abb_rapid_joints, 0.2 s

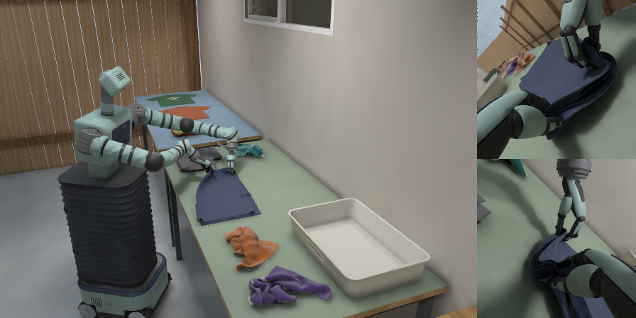R joints 82 9 -75 80 58 -92 108, 514 136 35, 5 1 -100, 98 20 5, 0, tips 14 52 100, 18 66 106, 4 64 105. L joints 66 44 -45 52 127 -82 -46, 627 220 34, 1 -5 -100, -24 97 -5, 0, tips 15 -54 99, 17 -67 105, 4 -67 105. Torso joints 214. Base. Camera 1120 -1729 939, -21 90 -38, 98 21 -3
T_ROB_R: MoveAbsJ [81.6,9.5,-75.3,79.9,58.5,-91.9,108.0], vmax, fine, tool0;
T_ROB_R: g_MoveTo 0.0;
T_ROB_R: Set_thumb [13.7,52.3,100.0];
T_ROB_R: Set_index [18.2,65.5,105.5];
T_ROB_R: Set_middle [3.7,64.3,105.3];
T_ROB_L: MoveAbsJ [65.9,43.6,-45.4,51.7,126.9,-81.9,-45.6], vmax, fine, tool0;
T_ROB_L: g_MoveTo 0.0;
T_ROB_L: Set_thumb [14.7,-54.1,99.1];
T_ROB_L: Set_index [17.3,-66.8,105.3];
T_ROB_L: Set_middle [3.7,-66.6,105.4];
Set_torso [213.6];
Set_base [0.0,0.0,0.0];

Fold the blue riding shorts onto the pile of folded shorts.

T_ROB_R: MoveAbsJ [83.1,10.9,-73.2,82.2,61.7,-95.0,108.1], vmax, fine, tool0;
T_ROB_R: Set_thumb [16.6,69.6,88.8];
T_ROB_R: Set_index [17.4,45.6,101.0];
T_ROB_R: Set_middle [4.2,53.0,102.0];
T_ROB_L: MoveAbsJ [67.6,44.9,-45.3,54.0,127.5,-83.5,-42.0], vmax, fine, tool0;
T_ROB_L: Set_thumb [16.8,-68.7,89.7];
T_ROB_L: Set_index [16.8,-45.5,100.2];
T_ROB_L: Set_middle [3.8,-56.0,102.8];
Set_base [0.0,0.1,0.0];
